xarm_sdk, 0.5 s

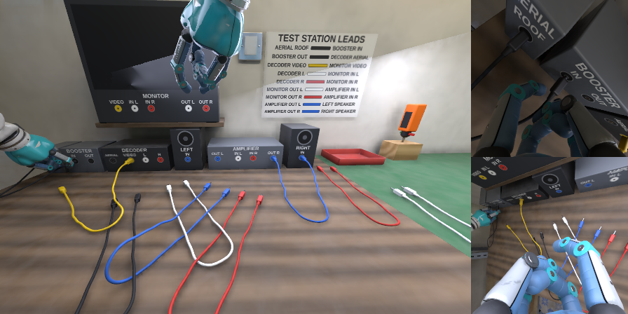R 477 72 1084, 47 45 -76, -55 -52 -66, 0, tips 0 17 97, 15 0 123, 0 -16 72, -15 0 123. L 627 550 865, 63 5 -77, 77 5 64, 0, tips 0 -16 97, 15 0 123, 0 16 71, -15 0 123. Base. Head 0 20. Camera 170 1 1063, 94 0 -34, 0 -100 0
right.set_servo_cartesian([477.0, 71.7, 1083.7, -139.1, 0.2, -46.6])
right.set_gripper_position(0)
right.move_thumb(0.0, 16.5, 96.6)
right.move_index(15.4, 0.0, 123.1)
right.move_middle(0.0, -15.9, 71.5)
right.move_ring(-15.1, 0.0, 123.1)
left.set_servo_cartesian([626.5, 549.8, 865.3, 140.5, -0.3, 94.2])
left.set_gripper_position(0)
left.move_thumb(0.0, -16.4, 96.6)
left.move_index(15.0, 0.0, 122.8)
left.move_middle(0.0, 16.1, 71.2)
left.move_ring(-15.3, 0.0, 123.1)
base.move(0.0, 0.0, 0.0)
head.move(0.1, 20.1)

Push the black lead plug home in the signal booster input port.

right.set_servo_cartesian([477.7, 71.3, 1083.4, -139.1, 0.2, -46.6])
right.move_thumb(0.0, 23.7, 85.3)
right.move_index(15.3, 0.0, 123.1)
right.move_middle(0.0, -17.1, 78.8)
right.move_ring(-15.0, 0.0, 123.1)
left.set_servo_cartesian([624.2, 549.2, 862.6, 140.1, -0.2, 92.8])
left.move_thumb(0.0, -23.2, 85.0)
left.move_index(0.0, 0.0, 116.8)
left.move_middle(0.0, 17.3, 79.3)
left.move_ring(-0.3, 0.0, 117.1)
base.move(0.1, 0.0, 0.0)
